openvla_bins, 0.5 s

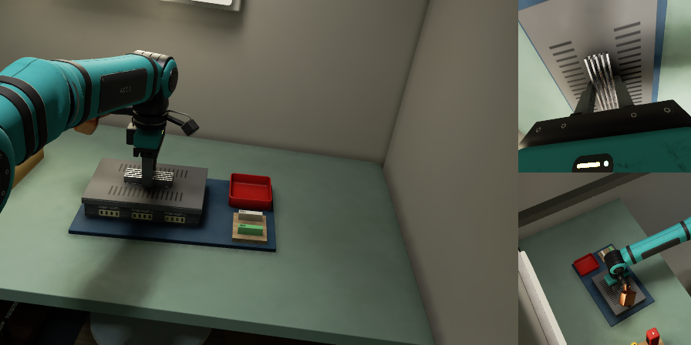R -232 8 1106, -12 86 49, 1 49 -87, 33. Camera 653, 12 -86 -49

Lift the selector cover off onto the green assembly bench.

131 108 117 128 128 128 0
